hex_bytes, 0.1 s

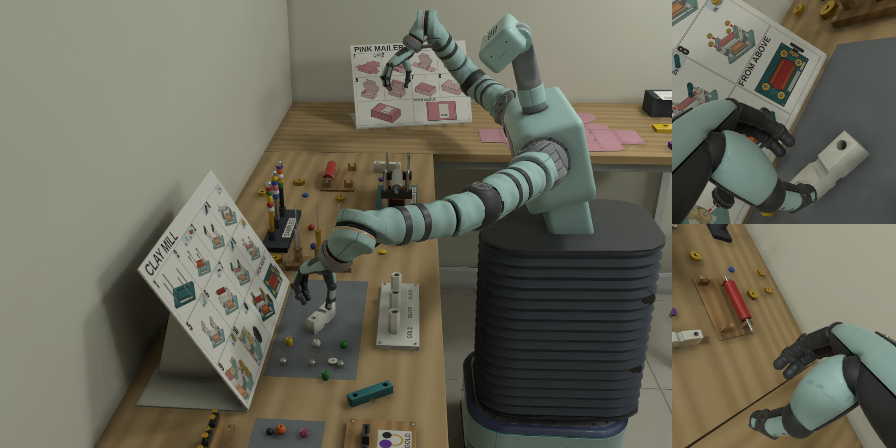R 175 554 2142, 0 100 0, -94 0 -33, 42, tips 13 12 105, 20 66 105, 5 67 105. L -54 723 1180, 0 100 0, 86 0 -51, 38, tips 12 -14 105, 20 -65 105, 5 -65 106. Base. Camera 783, -1 43 90, 100 2 0

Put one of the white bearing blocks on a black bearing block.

80080080080080080079180080080080080080080080080080680080680080080086D800800800800800800800800800800800800
